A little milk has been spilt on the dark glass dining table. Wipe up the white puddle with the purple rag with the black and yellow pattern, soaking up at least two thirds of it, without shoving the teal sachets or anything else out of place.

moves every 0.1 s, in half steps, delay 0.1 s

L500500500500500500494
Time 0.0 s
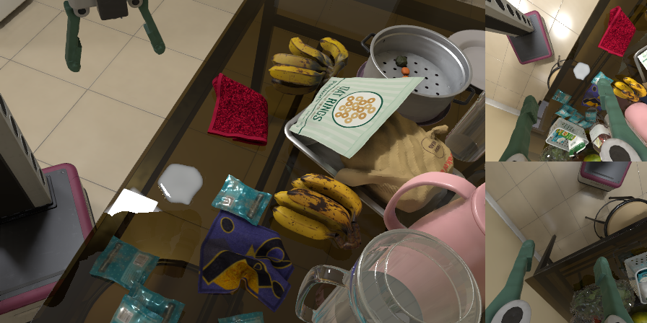C556 R377623231500600500591500540100e355581287 L469607363500600500592500540100e490521410

L502500500e501510506
L505500497500498498488e503528514
L514502491497496495500e506554519
L523506483496492493482e507578523
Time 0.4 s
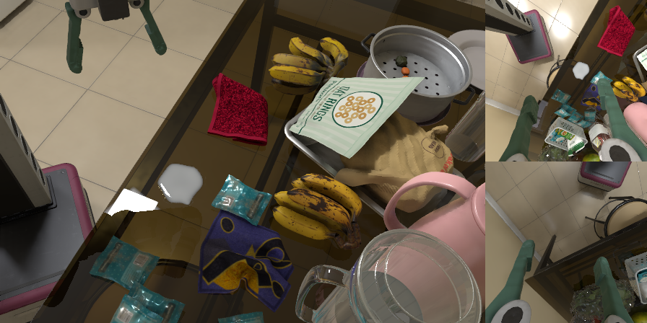C556 R377623231500600500591500540100e355581287 L471607362502600499591499541100e490528412

L537512471493486489500
L548520460491482486476
L556530450490478484500
L561538441490476484473
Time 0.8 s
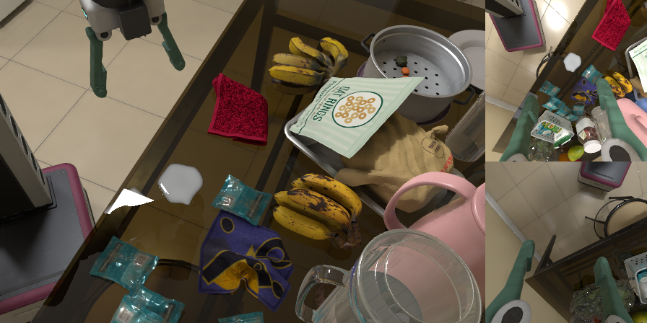C556 R377623231500600500591500540100e355581287 L481612353511599494584494553089e491551413

L564546438488474484500
L564552440489472486482
L563556445489474488500
L562560447487476489497
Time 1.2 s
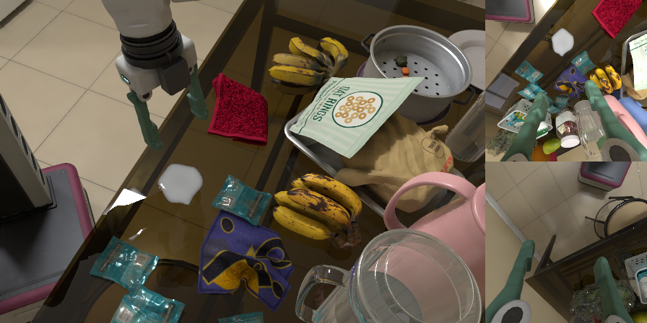C556 R377623231500600500591500540100e355581287 L495623340521597490571492570063e487574405

L560564447488476491500
L560566449490476492500
L559568452490478494500
L555570453490480494500
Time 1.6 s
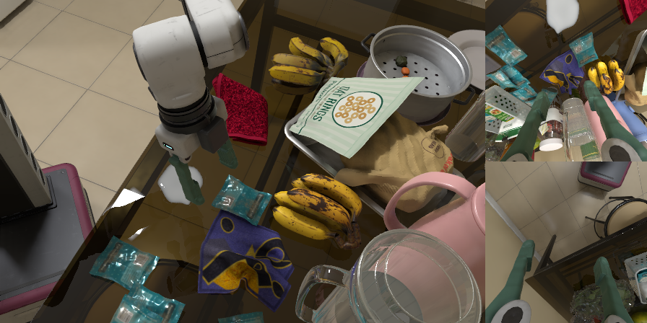C556 R377623231500600500591500540100e355581287 L506636330527595488559494581060e482585397

L551570456491482496500
L548566460491482498500
L542558468493484497500
L533548474495488497500
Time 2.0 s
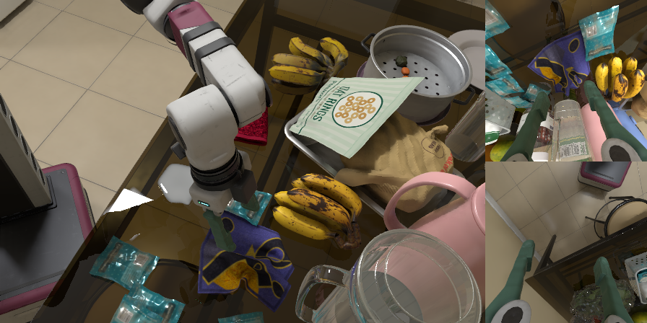C556 R377623231500600500591500540100e355581287 L517653320530595487546498589060e477592381

L523534483495492497500
L514520491
L507510496498498498500
L504502499
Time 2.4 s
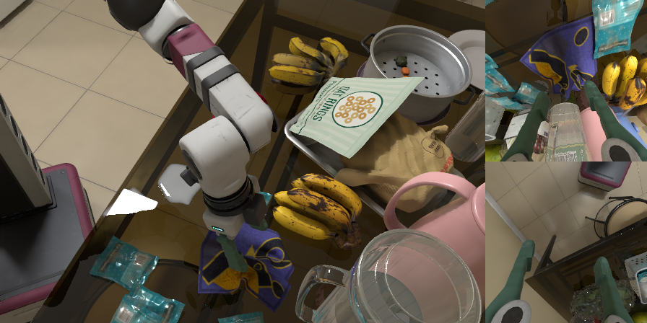C556 R377623231500600500591500540100e355581287 L520658317531594486542500591060e476592377

hold
hold
hold
hold
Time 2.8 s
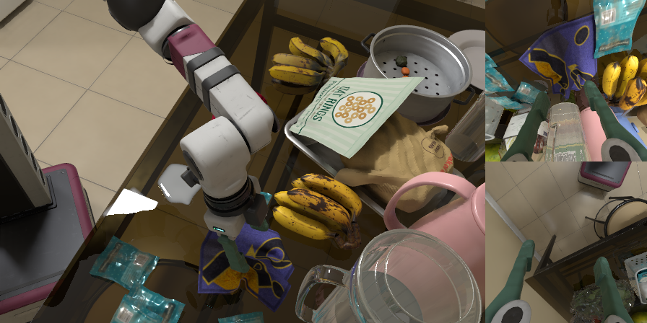C556 R377623231500600500591500540100e355581287 L521659317531594486542500591060e476592376

L502516500
L506534499
L507550496
L507560494
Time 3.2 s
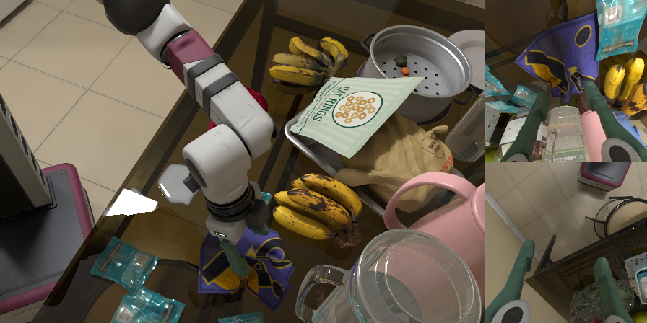C556 R377623231500600500591500540100e355581287 L522664317531594486542500591060e476592374

L505554497
L502544500
L500530500
L500520500
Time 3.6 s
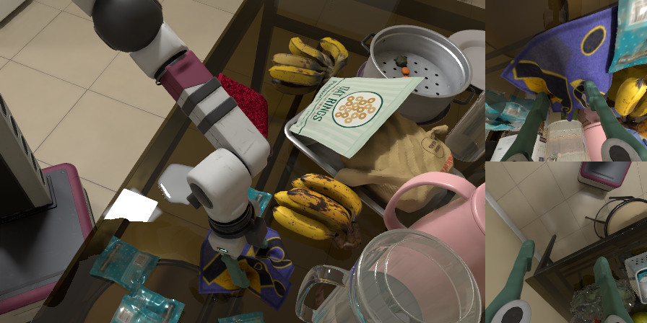C556 R377623231500600500591500540100e355581287 L523676316531594486542500591060e474590363

hold
hold
hold
L498506502500498500490
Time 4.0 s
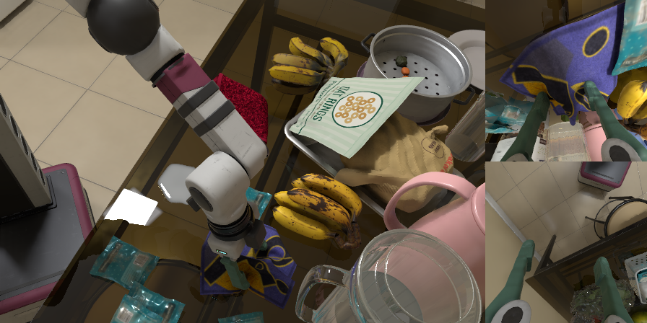C556 R377623231500600500591500540100e355581287 L523676316531594485542500591060e474589361

L498506502500498500490
L498504502500500502490
hold
L500504502500500500490
